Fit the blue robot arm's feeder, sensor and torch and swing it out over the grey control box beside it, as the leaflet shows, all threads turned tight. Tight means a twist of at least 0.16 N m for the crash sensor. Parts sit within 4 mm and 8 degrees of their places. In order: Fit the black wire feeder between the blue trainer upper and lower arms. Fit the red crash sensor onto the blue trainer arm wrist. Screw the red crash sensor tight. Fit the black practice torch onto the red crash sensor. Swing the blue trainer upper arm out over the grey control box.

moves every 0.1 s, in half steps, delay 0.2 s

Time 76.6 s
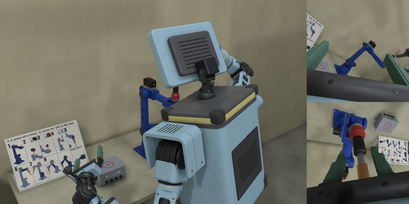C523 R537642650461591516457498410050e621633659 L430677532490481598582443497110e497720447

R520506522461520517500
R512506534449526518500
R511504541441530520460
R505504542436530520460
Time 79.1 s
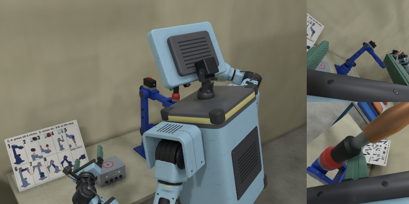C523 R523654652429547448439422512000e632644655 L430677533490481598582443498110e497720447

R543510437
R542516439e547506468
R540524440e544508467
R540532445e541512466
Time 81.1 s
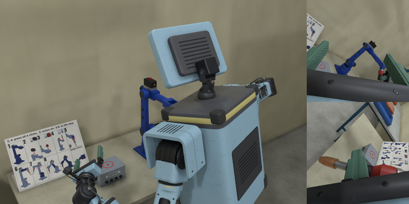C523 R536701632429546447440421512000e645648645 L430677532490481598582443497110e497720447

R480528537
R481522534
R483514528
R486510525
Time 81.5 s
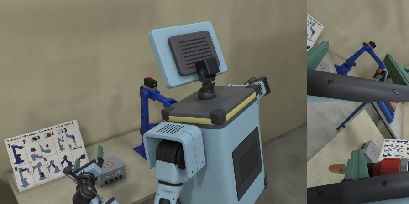C523 R533706638429547447439421512000e639649650 L430677532490481598582443497110e497720447

R491506518
hold
hold
hold
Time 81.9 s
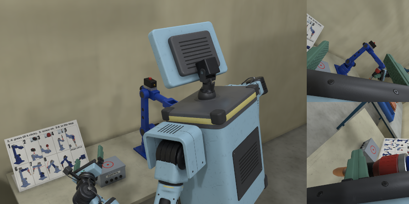C523 R531707640430547447439422511000e637649651 L430676532490481598582443497110e497720447

R503504501
R512502492
R525496492
R537484502
R550472520
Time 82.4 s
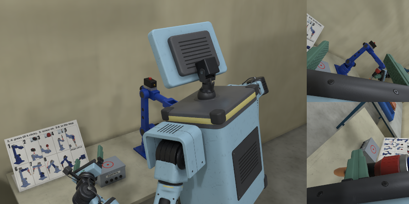C523 R533707639429547448439422512000e640649649 L430677533490481598582443498110e497720447

R558460541502498499540e543502465
R558446559504498500540e540502463
R549434567513498503540
R520426573522498505540
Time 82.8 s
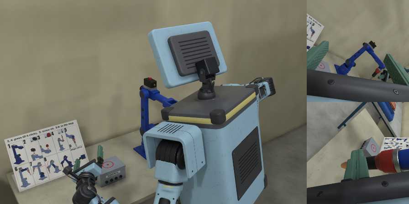C523 R545697647429548448439421510020e649648642 L430676533490481598582443497110e497720447

R488410580535496507540
R466412581541496507527
R454414578543496506500
R445426569541496507500
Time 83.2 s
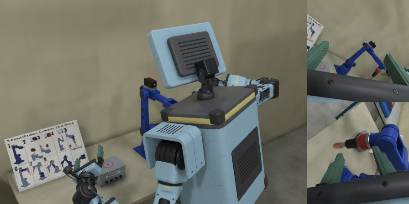C523 R546682661428555457442419493071e648647643 L430676532490481598582443497110e497721447

R439446557536496505500
R430480534529496504500
R422512514519498502500
R420540495510498502500
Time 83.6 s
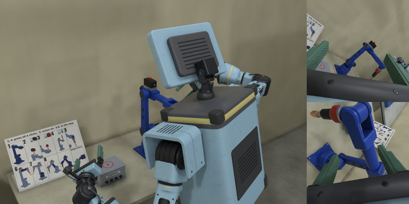C523 R534669675427562471446422468076e637646652 L430677533490481598582443497110e497721447

R425554483e457494526
R437552480e462496519
R451540482
R464538486
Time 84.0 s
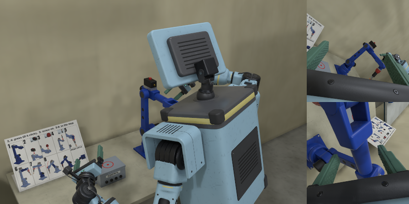C523 R517677674427563474447424463076e626645658 L430676533490481598582443497110e497720447

R473524491500502500460
R486512494500502500460
R496504497500500500460
R500500500500500500460
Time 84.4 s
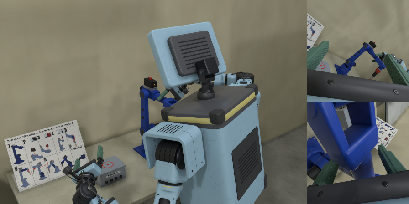C523 R510684671427563474447424463065e622646659 L430677533490481598582443497110e497720447

R501502502502500499460
R504504503500500500490
R504504503500500500490
R504504503500500500490
hold
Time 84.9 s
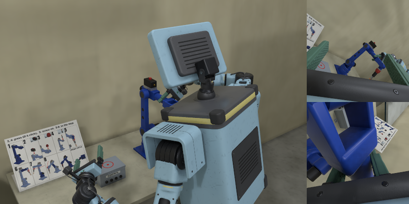C523 R509684671427563474447424463042e622646659 L430677532490481598582443497110e497720447

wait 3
R502496504496500497500
R500486504493500495500
R499470507487502491500
R495452509482504486500
R493436512479506484500
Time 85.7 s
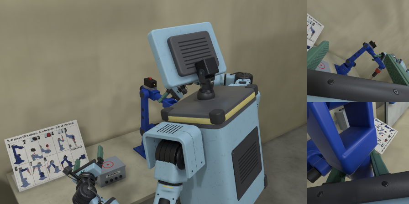C523 R510684670429564470446423465042e621646660 L430677533490481598582443497110e497720447

R491428513477506485500
R489434514481504489500
R489440514485504492500
R489442514486504494500
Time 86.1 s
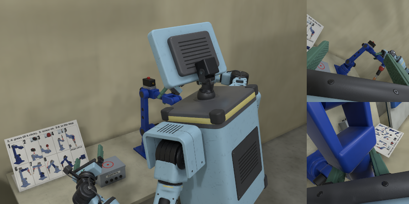C523 R509677671437567461436426477042e614643662 L430676533490481598582443497110e497720447

R489442514488504495500
R489446514491502495500
R489452514492502497500
R488460512
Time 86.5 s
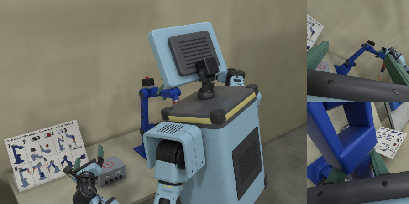C523 R509671672441567455431429484042e609642663 L430676533490481598582443497110e497720447

hold
R490468512
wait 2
R484472508501508502500
R477476503501514502500
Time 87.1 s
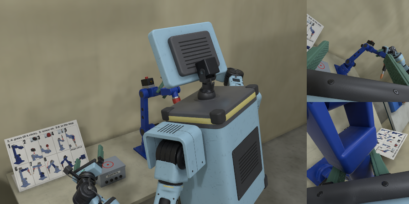C523 R508670672442567454431429485042e608641663 L430676533490481598582443497110e497720447

R464484495501522502500
R454490492500530500500
R447492492498534501500
R444492494498536501500e487482502
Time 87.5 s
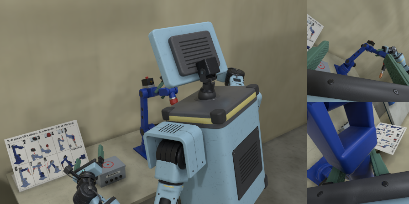C523 R504670671436567463429430495042e609641663 L430676533490481598582443497110e497720447

R444492499500536500500e487484502
R443492501500538500500e479484503
R443492506500538500500
R444492509500536500500
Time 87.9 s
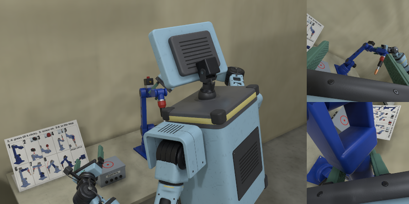C523 R494670669429568482430430514042e608638663 L430677532490481598582443498110e497720447

R446492513500536500500
R448492517500538500500
R448492521498538501500
R449492523498536501500
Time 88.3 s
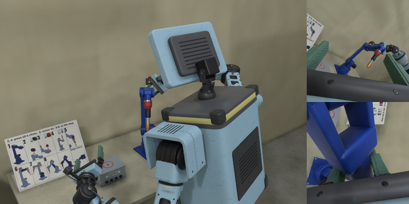C523 R484670670427568503436430533042e601635664 L430677532490481598582443497110e497720447

R452492526500536500500
R454492529500538500500e443476497
R456492533498538501500e439476494
R458494536498536501500
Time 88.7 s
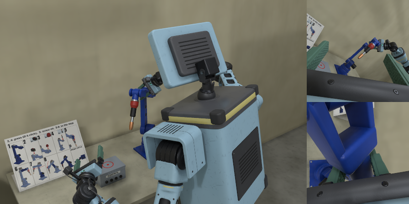C523 R475671674431568524448430549042e590631664 L430677532490481598582443497110e497720447

R462494536498534501500
R467494536500530500500
R474494533500522500500
R481494525501514502500
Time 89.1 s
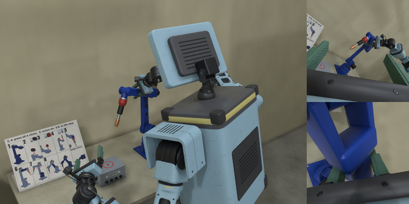C523 R468671680439568541462430560042e577628662 L430677532490481598582443497110e497720447

R488494517
R493494512
hold
hold
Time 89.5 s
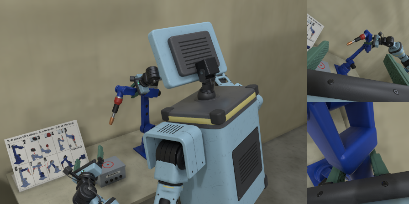C523 R466671682442568545466430563042e574628661 L430677532490481598582443497110e497720447

R486498503504500498500
R478504491506500495500
R463514469513500489500
R446526444517498485500
R436540429520496481500e413492469
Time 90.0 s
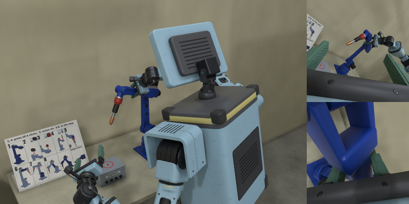C523 R465672681445568549465429561042e570627660 L431676533490481598582443497110e497720447

R435544427522494480500
R440548432520494481500
R441550435520494481500
R448548439518496482500
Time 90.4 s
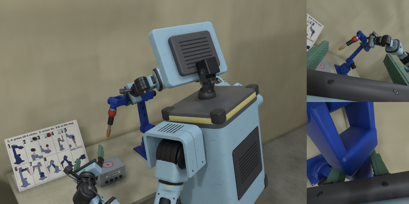C523 R456681669454566559454425548042e553627653 L430677533490481598582443498110e497720447

R453542445515496486500
R460532455511496490500
R467522460505496493500
R468518462504496494500
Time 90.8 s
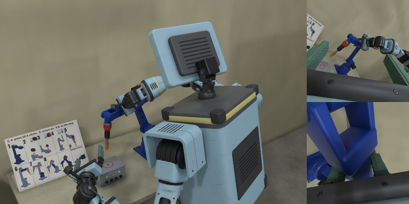C523 R449691661462563568446425538042e539631645 L430677533490481598582443498110e497720447

R467520460504496494500
R467518460505496496500
R468514462503496496500
R473502467
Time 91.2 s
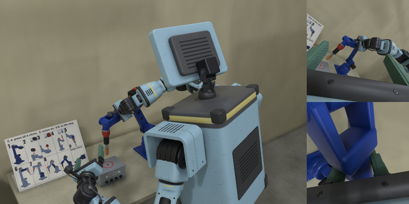C523 R446697658465561571441426534042e533635641 L430676533490481598582443498110e497720447

R477494471
hold
hold
R489496487498498501500
R497498499500500500534
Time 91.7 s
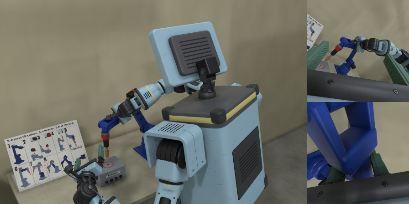C523 R446698657465560572440427533042e532636640 L430676533490481598582443498110e497720447

R498498501
hold
hold
R503498501
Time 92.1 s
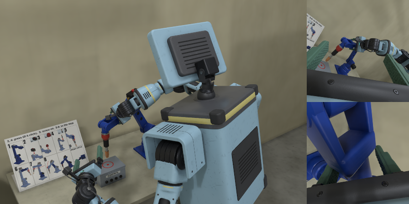C523 R445698657465560572440427532076e532636640 L430677532490481598582443498110e497720447

R505490491
R510482480
R518470464e504470498
R525458450
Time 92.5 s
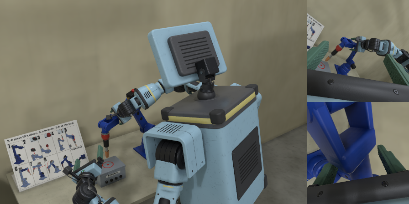C523 R447696655465560572440427533076e533634640 L430677532490481598582443497110e497720447

R534444432
R544436423
R556434423
R565438432
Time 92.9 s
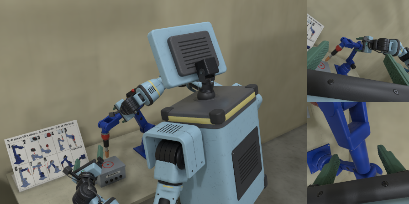C523 R454685642465560572441426532076e535625640 L430677533490481598582443497110e497720447

R564446444500502500500
R554456456
R539470470
R526480481
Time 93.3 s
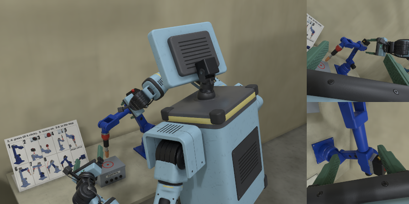C523 R467673629465560572441426532076e540616640 L430677533490481598582443497110e497720447

R513492491
hold
R500500500
hold
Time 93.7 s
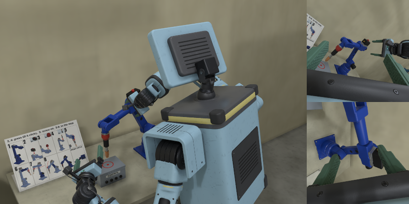C523 R470670627465560572441426533076e541614640 L430677533490481598582443497110e497720447

hold
hold
hold
hold
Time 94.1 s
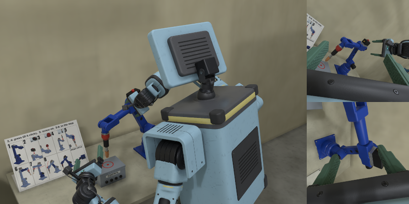C523 R470670627465560572441426533076e541614640 L430677533490481598582443497110e497720447

hold
hold
hold
hold
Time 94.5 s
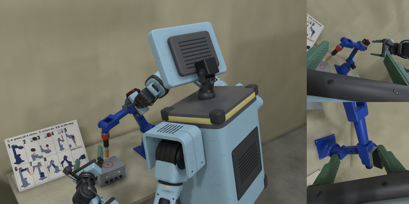C523 R470670627465560572441426533076e541614640 L430677533490481598582443497110e497720447

done
